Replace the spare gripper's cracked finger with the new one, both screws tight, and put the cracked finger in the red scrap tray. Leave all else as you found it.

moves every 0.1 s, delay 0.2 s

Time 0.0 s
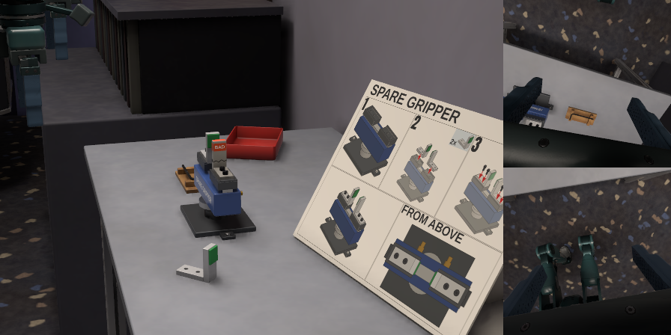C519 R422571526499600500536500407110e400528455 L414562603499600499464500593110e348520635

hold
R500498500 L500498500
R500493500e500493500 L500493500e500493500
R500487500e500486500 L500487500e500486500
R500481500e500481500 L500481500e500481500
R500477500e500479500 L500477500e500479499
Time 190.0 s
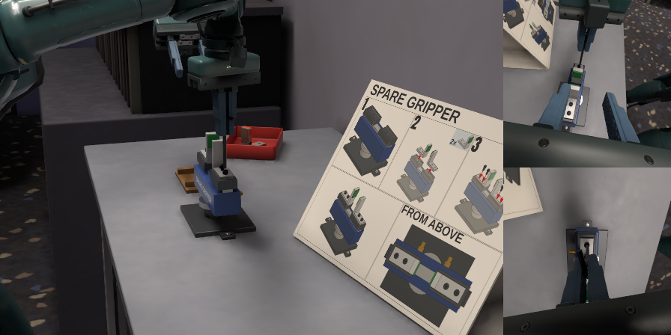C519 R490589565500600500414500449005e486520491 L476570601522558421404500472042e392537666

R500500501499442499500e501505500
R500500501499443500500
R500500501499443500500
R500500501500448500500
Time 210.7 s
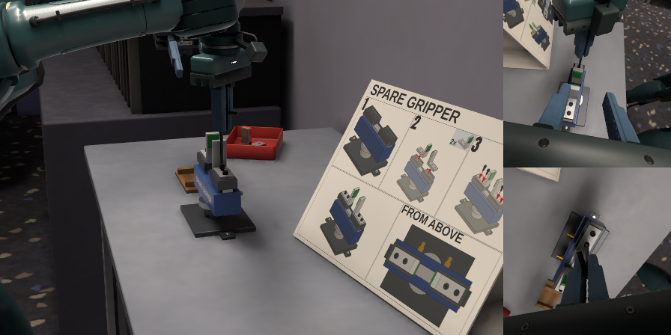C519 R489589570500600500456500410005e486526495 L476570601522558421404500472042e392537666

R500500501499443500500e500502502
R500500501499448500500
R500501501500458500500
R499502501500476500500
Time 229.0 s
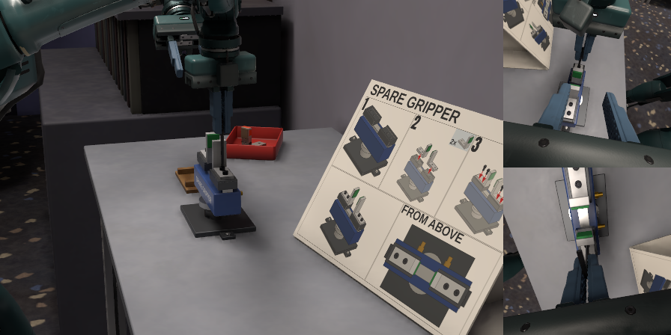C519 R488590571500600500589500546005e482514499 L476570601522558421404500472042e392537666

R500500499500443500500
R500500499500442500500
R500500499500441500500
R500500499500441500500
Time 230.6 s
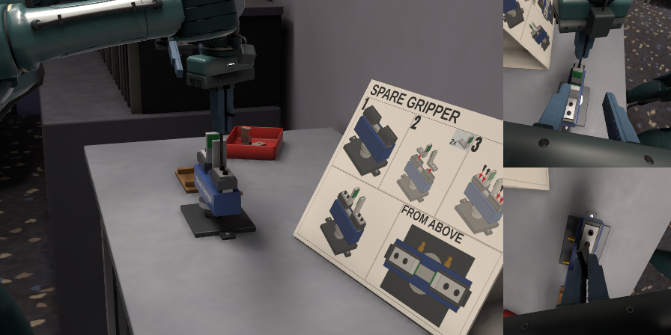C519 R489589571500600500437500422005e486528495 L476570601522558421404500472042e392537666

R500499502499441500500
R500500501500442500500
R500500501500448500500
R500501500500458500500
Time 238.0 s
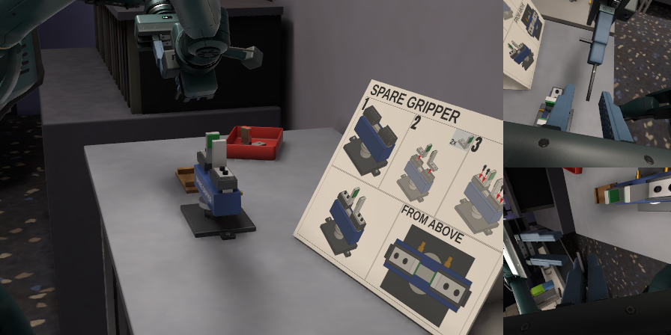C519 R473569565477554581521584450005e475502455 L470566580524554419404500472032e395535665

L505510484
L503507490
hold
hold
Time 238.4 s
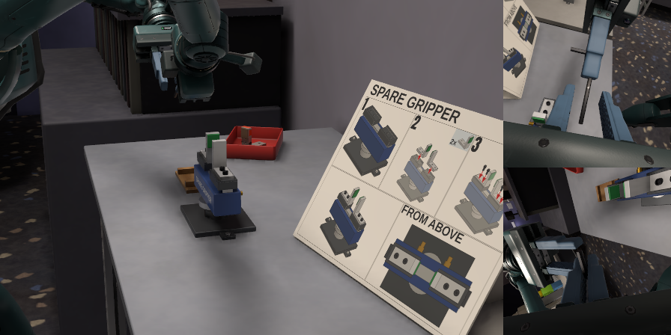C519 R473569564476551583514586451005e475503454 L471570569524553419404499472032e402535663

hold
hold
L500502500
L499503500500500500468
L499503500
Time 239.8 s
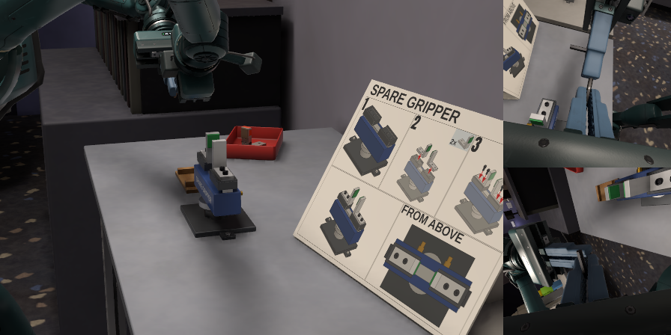C519 R473569564476551583514586451005e475503454 L471572569524553419404500472005e403535663

hold
hold
hold
R502496494
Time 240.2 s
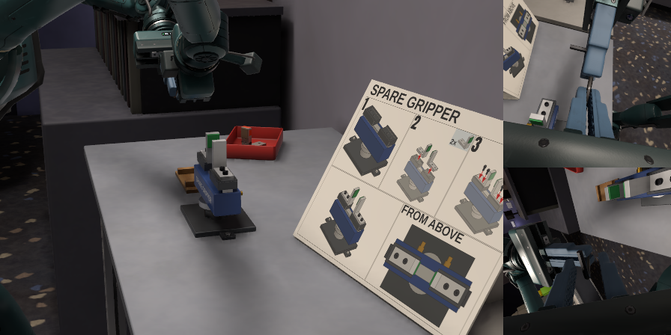C519 R473569564476551583514586451030e475503454 L471572569524553419404500472005e403535663

R505490483e486484490
R506484475e479477487
R507482472
R506486478 L499502504
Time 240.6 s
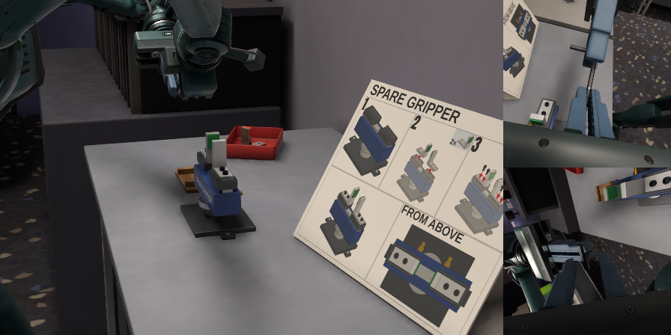C519 R474566559476551583514586451030e472500452 L471572569524553419404500472005e403535663

R503494490 L497507512
L496514523501500500500
R500500501 L495521533503500501500
L495527539506500501500
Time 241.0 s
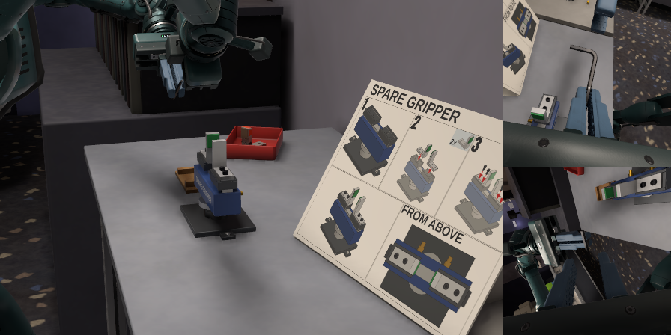C519 R476561552476551583514586451030e465495446 L470574572524553419404500472005e401536664

L497532543509500502500
L498533543511500503500
L499534544512499503500e491500502
L499534544511499502500e492499501
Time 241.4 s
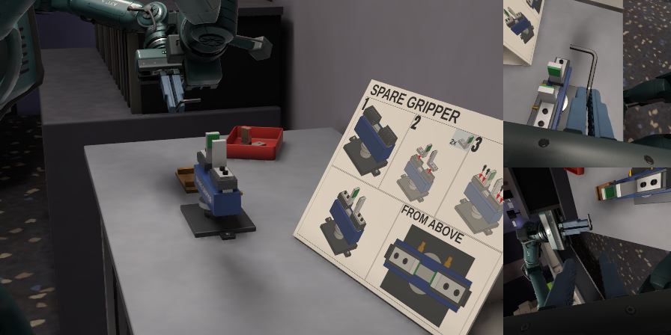C519 R476561552476551583514586451030e465495446 L468586590522561424404500472005e392540666

L499533545511500502500
L499533545511500503500
L499534544511499503500
L499534544512499502500
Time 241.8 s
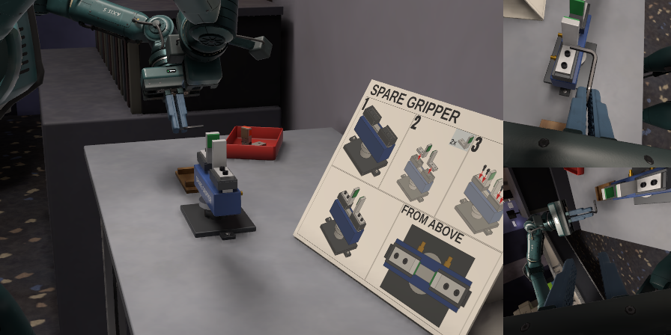C519 R476561552476551583514586451030e465495446 L468601609520574436404502472005e388540666

L499532544512500502500
L499528539510500502500
L499522529507500502500
L500514519505500501500
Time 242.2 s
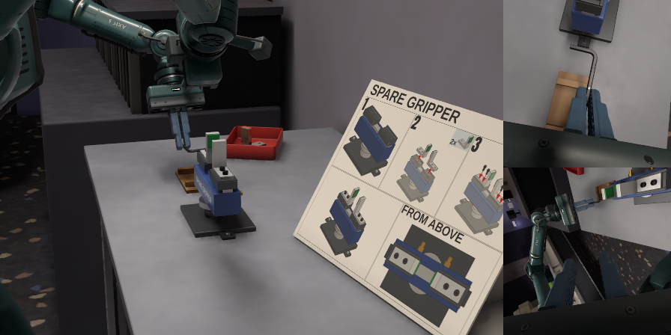C519 R476561552476551583514586451030e465495446 L467616629518584449404503471005e388542666

hold
L500501501
hold
hold
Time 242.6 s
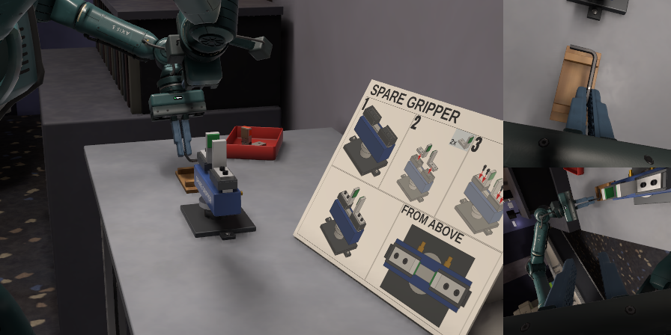C519 R476561552476551583514586451030e465495446 L467621636516587454404503472005e389544666

L501513500500500501500
L503526499e513504498
L502525499e511504498
L501515500
L500507500
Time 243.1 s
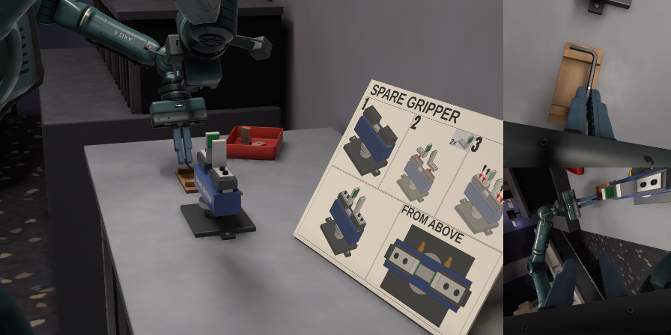C519 R476561552476551583514586451030e465495446 L467625636516588454404502472005e392545666

hold
hold
L499502500500500500519
hold
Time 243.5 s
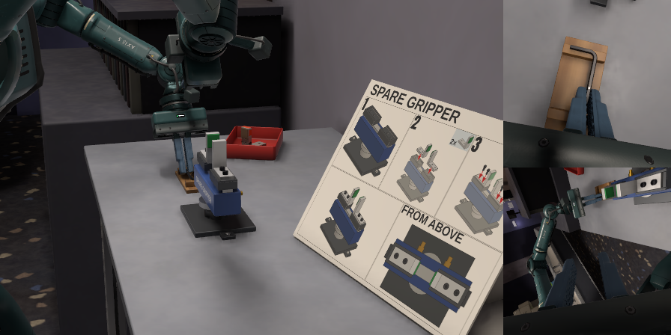C519 R476561552476551583514586451030e465495446 L467630635516588454404502472005e394546665

hold
L499503500500500501500
hold
L500500500
hold
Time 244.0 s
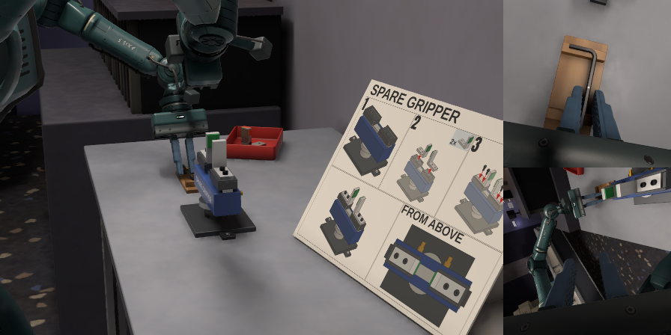C519 R476561552476551583514586451030e465495446 L467631635515588455404502472019e394546665

hold
L500499501
L499493504
L498485507500500500526
L497474510
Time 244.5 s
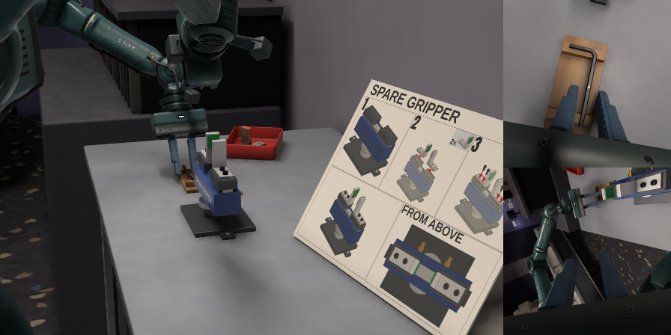C519 R476561552476551583514586451030e465495446 L467630636515588455404502472024e394546665

L496463513
L495454514
L495452512
L496459509
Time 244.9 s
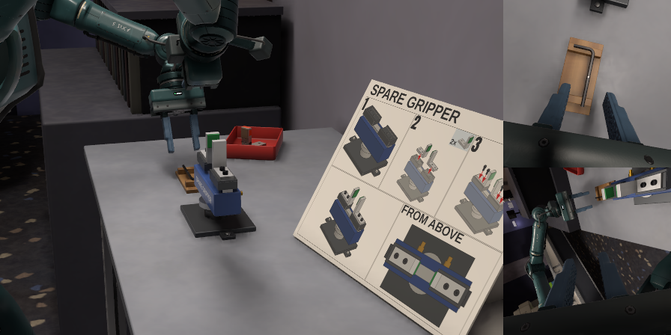C519 R476561552476551583514586451030e465495446 L466617641515588455404502472047e388543666

L497471507
L499485504
L500496501500500500500
hold
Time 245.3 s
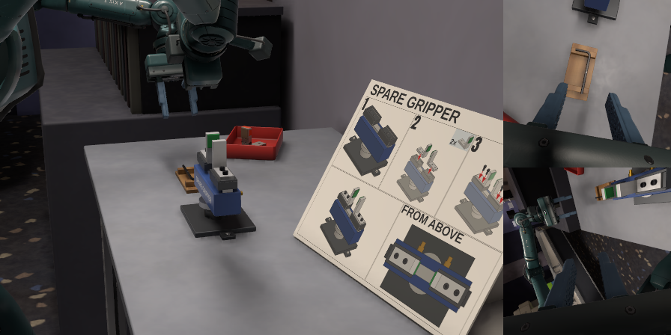C519 R476561552476551583514586451030e465495446 L464601645515588455404502472050e382539667

hold
hold
hold
hold
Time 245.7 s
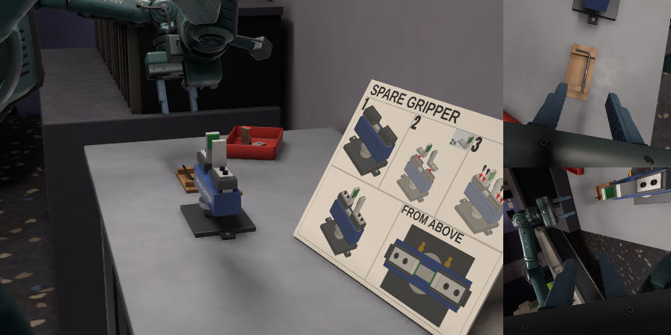C519 R476561552476551583514586451030e465495446 L464601645515588455404502472050e382539667

hold
hold
hold
hold
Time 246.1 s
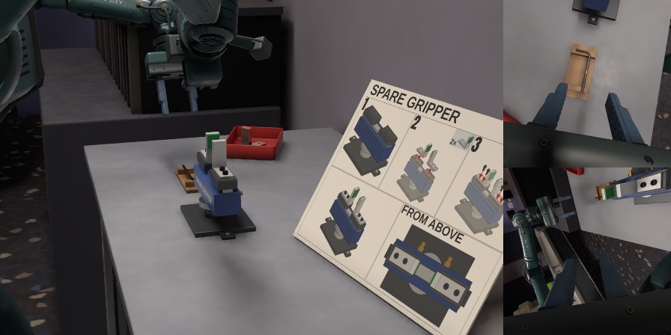C519 R476561552476551583514586451030e465495446 L464601645515588455404502472050e382539667

done
